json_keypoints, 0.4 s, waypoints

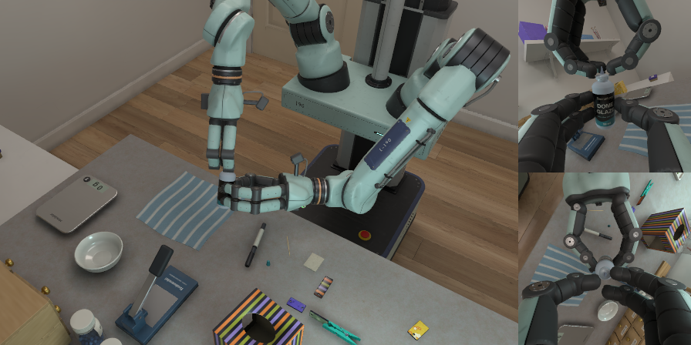R 751 -53 203, 36 17 -91, 79 46 40, 6, tips 0 -17 159, 15 17 161, -15 7 158. L 761 -30 155, 62 -78 10, -69 -60 -40, 29, tips 0 25 176, 15 -26 177, -15 -26 178. Camera 1286 394 843, -60 -40 -69, -56 83 0
{"right": {"points": [707.8, -74.4, 313.1, 741.0, -59.5, 197.9, 761.9, -47.3, 208.6], "thumb": [0.0, -17.2, 158.7], "index": [15.2, 16.9, 161.1], "middle": [-15.2, 6.6, 158.0]}, "left": {"points": [686.8, 63.0, 143.1, 744.2, -45.1, 145.5, 777.9, -15.8, 165.1], "thumb": [0.0, 25.4, 176.4], "index": [15.2, -25.9, 177.3], "middle": [-15.2, -25.9, 178.2]}}

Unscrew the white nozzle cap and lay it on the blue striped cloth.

{"right": {"points": [710.9, -71.4, 313.9, 752.0, -59.8, 201.4, 757.7, -41.5, 207.1], "thumb": [0.0, -13.6, 156.2], "index": [15.2, 9.6, 157.8], "middle": [-15.2, 7.1, 157.8]}, "left": {"points": [687.7, 62.5, 144.1, 750.4, -41.1, 149.1, 773.8, -20.7, 162.7], "thumb": [0.0, 2.5, 167.1], "index": [15.2, -9.1, 172.4], "middle": [-15.2, -6.7, 172.0]}}
